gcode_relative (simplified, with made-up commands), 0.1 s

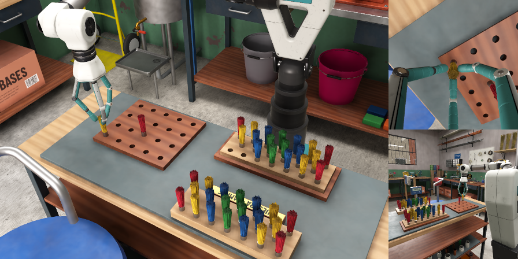R 617 -392 944, 0 0 -100, -43 90 0, 21, tips 0 -18 199, 14 8 199, -14 8 200. Base. Camera 1303 336 1659, -66 -40 -63, -47 88 -6

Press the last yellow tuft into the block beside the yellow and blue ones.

G91 G1 X0.0 Y0.0 Z0.0 A0.0 B0.0 C0.0 S2.3
M100 (thumb) 0.0 2.1 0.0
M100 (index) -2.4 -1.5 0.0
M100 (middle) 1.8 -0.2 0.0
